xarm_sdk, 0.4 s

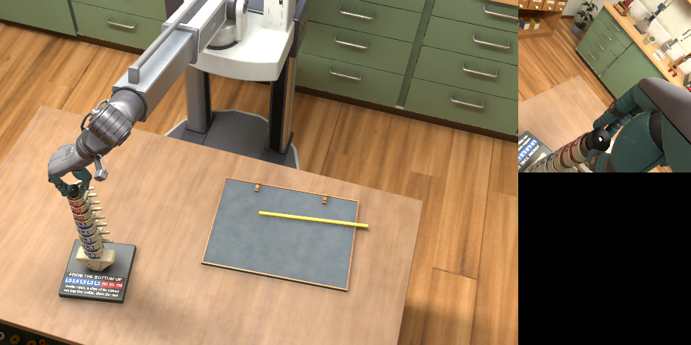R 853 -61 375, 0 -1 -100, 30 -95 1, 21, tips 14 28 122, 24 64 123, 6 63 123, -8 29 65, -17 31 56. Base. Camera 1570 564 1615, -58 -15 -80, -29 96 3
arm.set_servo_cartesian([852.6, -61.5, 374.8, 179.4, -0.1, 17.3])
arm.set_gripper_position(190)
arm.move_thumb(13.8, 28.0, 122.1)
arm.move_index(23.8, 64.3, 123.1)
arm.move_middle(6.3, 63.4, 122.7)
arm.move_ring(-7.9, 28.5, 65.0)
arm.move_little(-16.8, 30.6, 56.5)
base.move(0.0, 0.0, 0.0)

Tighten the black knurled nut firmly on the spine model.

arm.set_servo_cartesian([853.0, -61.3, 374.8, 179.9, 0.4, 52.2])
arm.set_gripper_position(221)
arm.move_thumb(13.8, 26.2, 122.1)
arm.move_index(23.8, 66.2, 123.3)
arm.move_middle(6.3, 65.3, 122.5)
arm.move_ring(-7.9, 28.5, 65.9)
arm.move_little(-16.3, 30.5, 57.6)
base.move(0.2, 0.0, 0.0)
